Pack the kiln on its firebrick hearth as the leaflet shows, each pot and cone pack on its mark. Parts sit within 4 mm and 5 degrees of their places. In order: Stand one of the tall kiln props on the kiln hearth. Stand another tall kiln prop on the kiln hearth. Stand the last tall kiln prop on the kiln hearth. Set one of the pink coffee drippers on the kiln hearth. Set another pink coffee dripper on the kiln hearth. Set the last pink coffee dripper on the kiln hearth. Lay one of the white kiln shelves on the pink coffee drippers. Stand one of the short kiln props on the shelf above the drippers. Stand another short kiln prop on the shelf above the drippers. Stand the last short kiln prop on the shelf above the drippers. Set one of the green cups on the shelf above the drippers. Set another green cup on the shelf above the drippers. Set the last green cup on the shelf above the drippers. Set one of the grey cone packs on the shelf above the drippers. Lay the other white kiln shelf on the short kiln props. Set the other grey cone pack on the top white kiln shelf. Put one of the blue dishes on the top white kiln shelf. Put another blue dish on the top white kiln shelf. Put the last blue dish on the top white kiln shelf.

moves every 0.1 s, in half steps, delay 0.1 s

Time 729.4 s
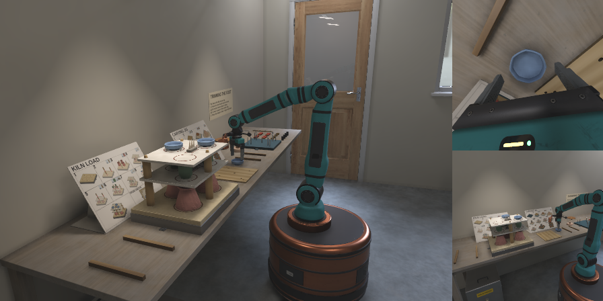C516 R512655738500600500551500414106

R503544499
R501540498
R501532498
R501518498
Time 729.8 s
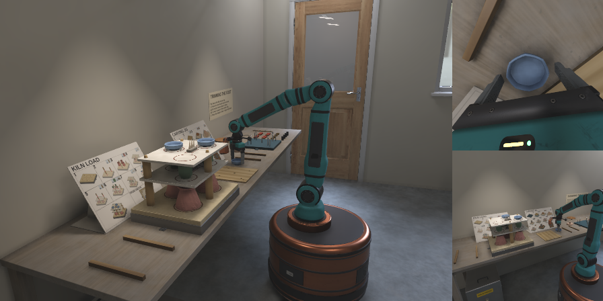C516 R512662738500600500551500414106

hold
hold
hold
R502498501500500500460
R502498501500500500460
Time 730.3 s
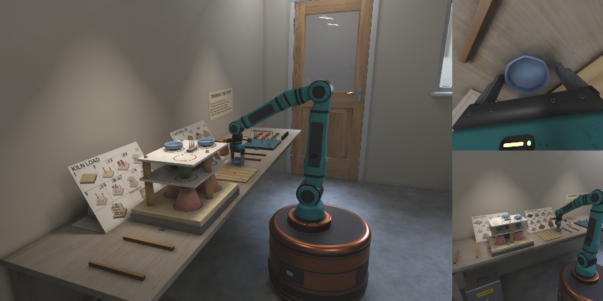C516 R512664738500600500551500414106

R503498499500500500460
R503498499500500500490
R501498498500500500490
R501498498500500500490
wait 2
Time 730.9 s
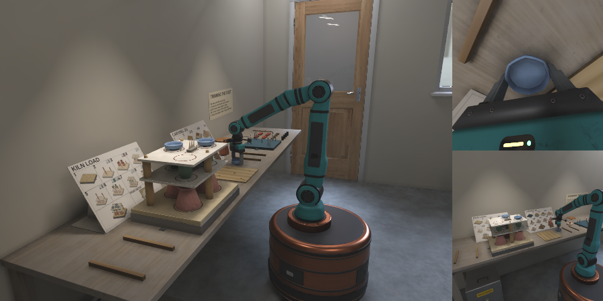C516 R512664738500600500550500414080

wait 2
R502484501
R501468498
R499446488
R495430473
R487416450
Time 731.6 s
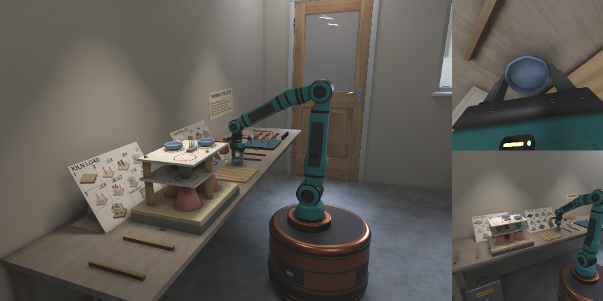C516 R512660738500600500551500414080

R479410429
R473410409
R467414397500498500500
R466418390
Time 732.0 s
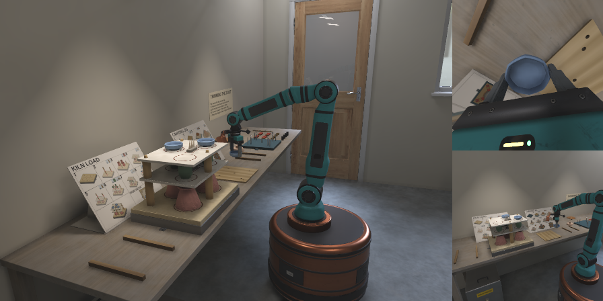C516 R509646728500600501551500414080

R465418388
R465420388497498501500
R466422386497496501500
R466424386
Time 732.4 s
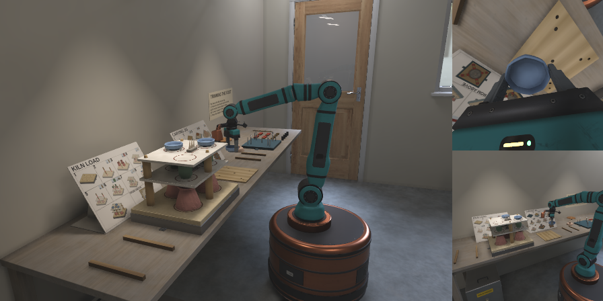C516 R503633709500600501551501414080

R464426385
R464426385498498499500
R463426382498496499500
R465426383
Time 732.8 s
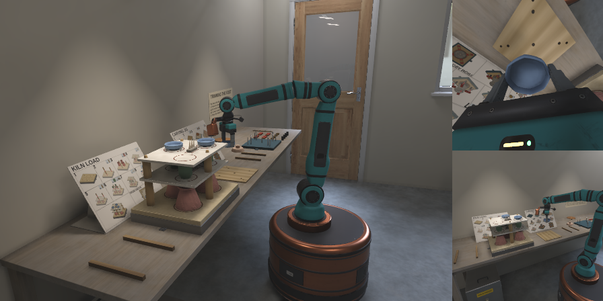C516 R497620690500600501553501415080

R465428383500496500500
R465428383
R463430382500496500500
R463428382
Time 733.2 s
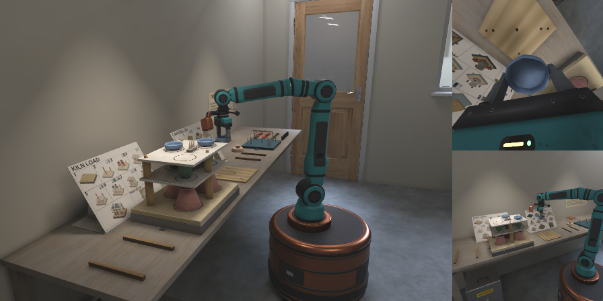C516 R491608671500600501555501416079

R463430382497496501500
R463430382
R463432382497496501500
R464436381
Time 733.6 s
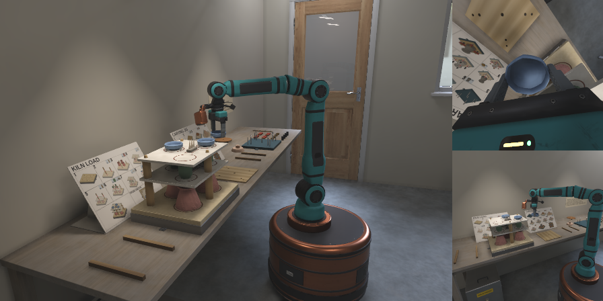C516 R485596651500600501556501417079

R462440380498496499500
R463444378
R462448375500496500500
R463452373
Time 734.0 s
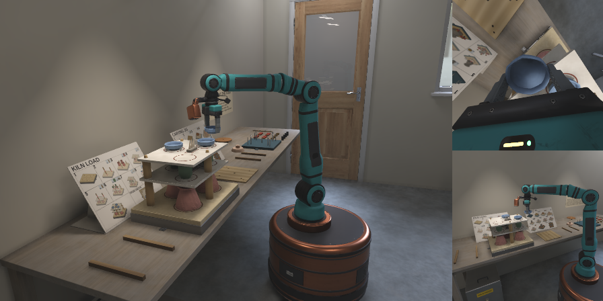C516 R478586631500600500558500419079

R463456373500496500500
R463460373
R463464373498496499500
R462470371
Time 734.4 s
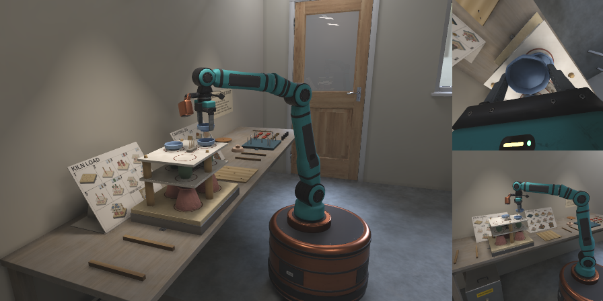C516 R472579609500600501560501420079

R463474369
R461482368
R460490370500498500500
R458506375
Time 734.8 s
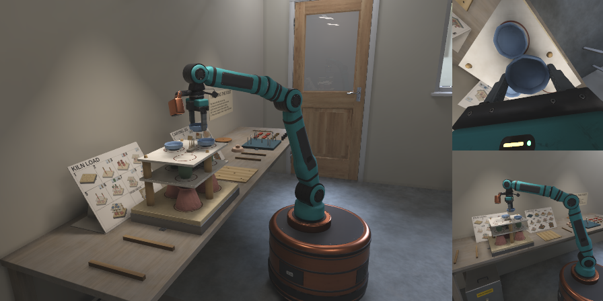C516 R465575587500600500561500420079

R455522381
R459540398497498501500
R464552420
R476558447
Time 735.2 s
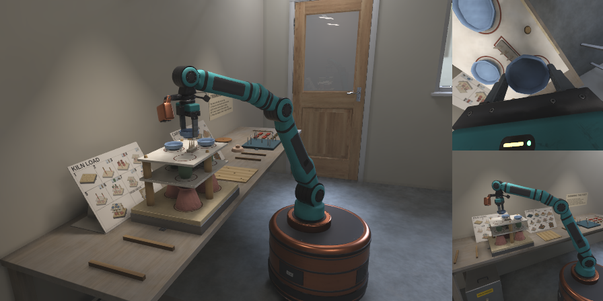C516 R457578566500600501561501421079

R485558469
R495550487500500500500
R499538497
R502520501
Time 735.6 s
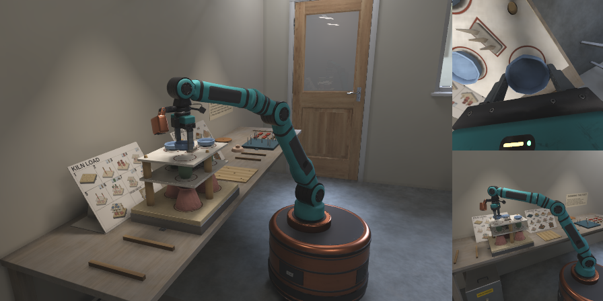C516 R454588558500600500562500421079

hold
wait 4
R503496503
R502496505
hold
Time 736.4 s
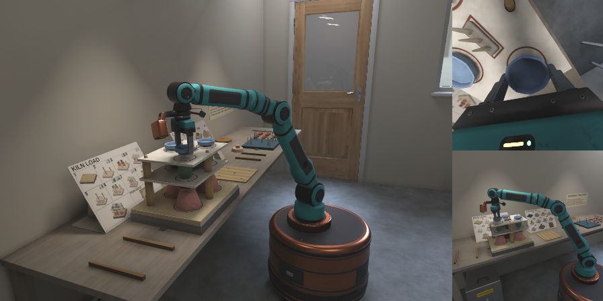C516 R454591558500600500562500421079

hold
hold
R501502503
R501510503
R501514503
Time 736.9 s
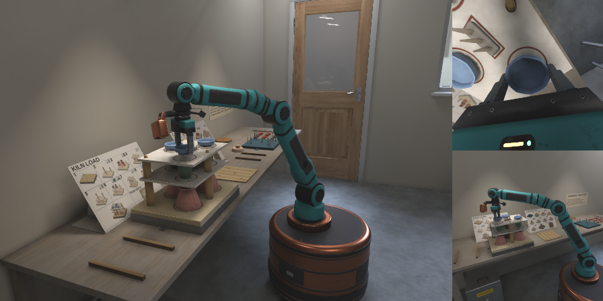C516 R454591559500600500562500421079

R501514503
R501510503
R503508503
R503508503
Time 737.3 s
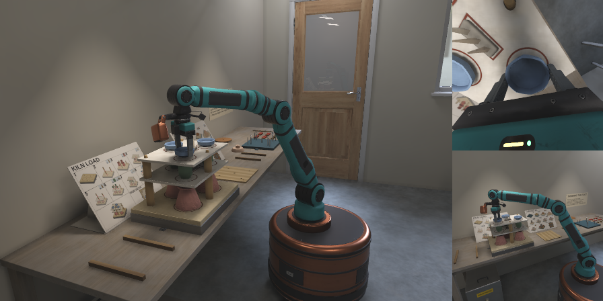C516 R453594559500600500562500421079

R503506503
hold
R502500501500500500518
hold
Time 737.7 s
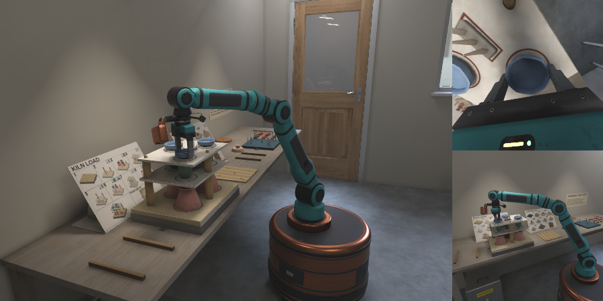C516 R453596559500600500562500421079

hold
hold
hold
hold
hold
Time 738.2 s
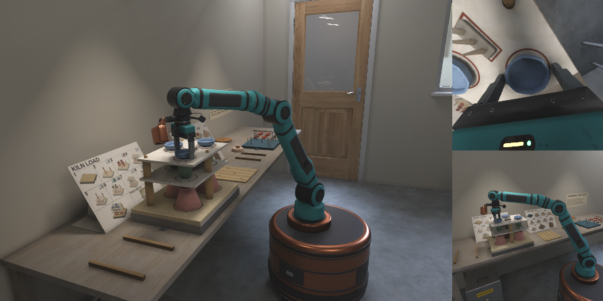C516 R453596559500600500562500421097

hold
R503482503
R503464503
R503440503
R508426506
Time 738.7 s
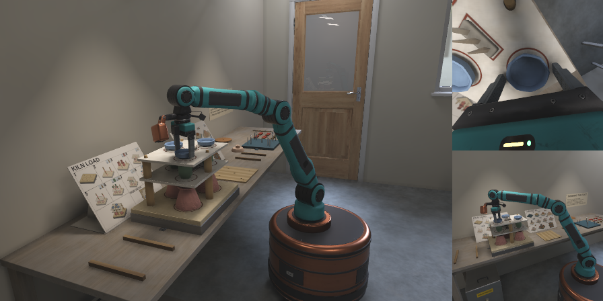C516 R454593559500600500562500421097

R521422516
R537426530
R560438547
R576452561500500500513
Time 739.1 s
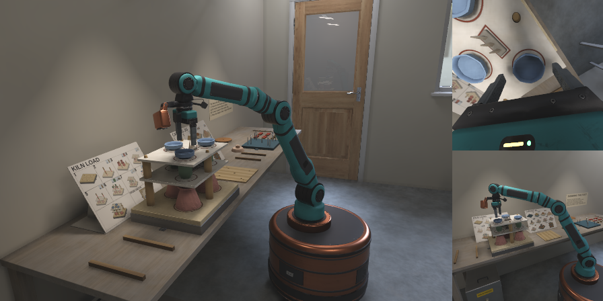C516 R457581561500600500562500421097

R586472567
R586486567
R577500559
R565504551
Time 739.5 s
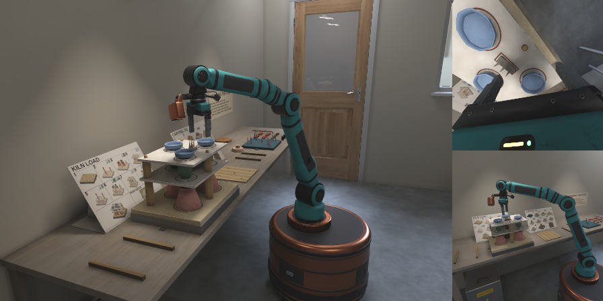C516 R470577572500600500562500421110

R550504540
R537502530
hold
hold
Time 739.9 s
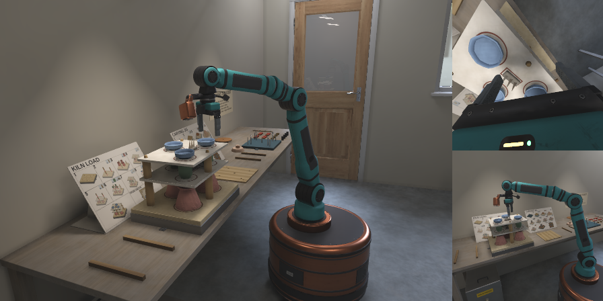C516 R478578578500600500562500421110

hold
R503498503
hold
hold
R514492508
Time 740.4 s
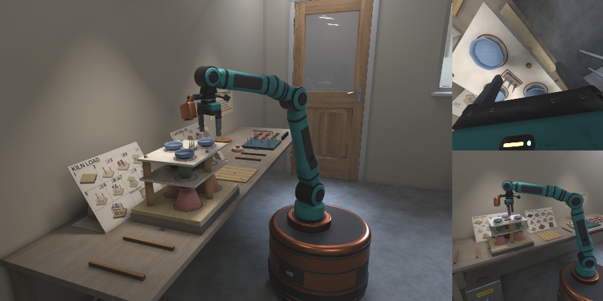C516 R479578579500600500562500421110

R526488516
R547482528
R562478537
R581472548
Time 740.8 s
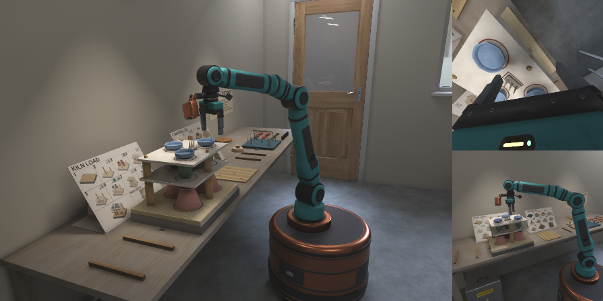C516 R482577581500600500562500421110

R595468556
R605464563
R607464564
R601466559
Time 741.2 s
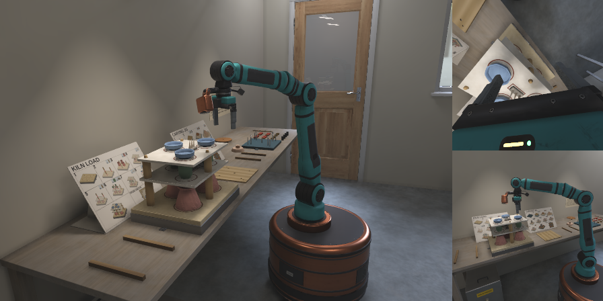C516 R497572589500600500562500421110

R592470555
R576474545
R563480540
R549482529
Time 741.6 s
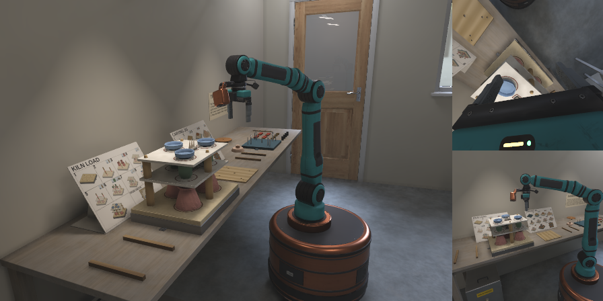C516 R512567599500600500562500421110

R537488521
R523490513
hold
hold
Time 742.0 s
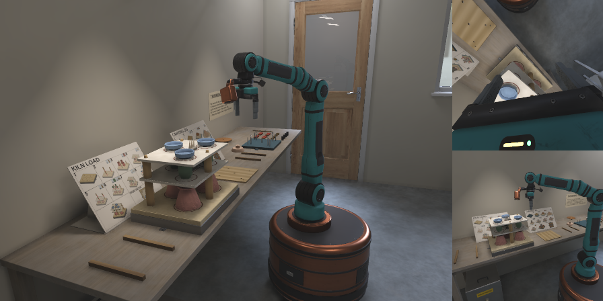C516 R519565602500600500562500421110

hold
hold
hold
hold
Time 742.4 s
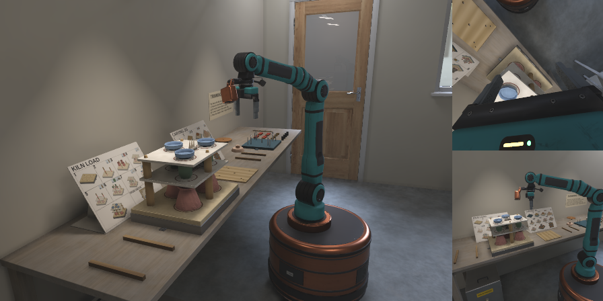C516 R519565602500600500562500421110

hold
hold
hold
hold
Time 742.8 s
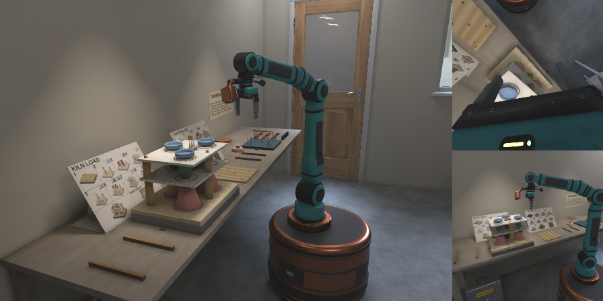C516 R519565602500600500562500421110

done
